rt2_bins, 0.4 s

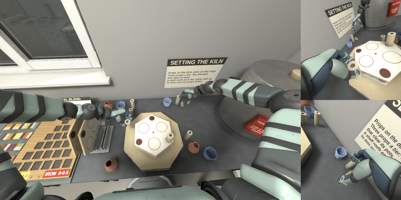R 586 -279 160, -13 21 -97, 94 34 -5, 65, tips 12 0 105, 18 79 105, 3 78 106, -10 79 102. L 409 98 208, -29 -41 -87, -81 59 0, 25, tips 13 -20 104, 18 -57 105, 3 -59 105, -10 -52 103. Base. Head -4 49. Camera 132 -6 699, 66 -5 -75, -7 -100 0

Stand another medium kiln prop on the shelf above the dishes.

0 179 98 91 119 118 65 49 128 128 128 128 128 128 128 128 128 128 128 128 83 96 134 128 129 27 223 128 128 128 128 128 128 128 128 128 128 128 128 128 128 128 128 128
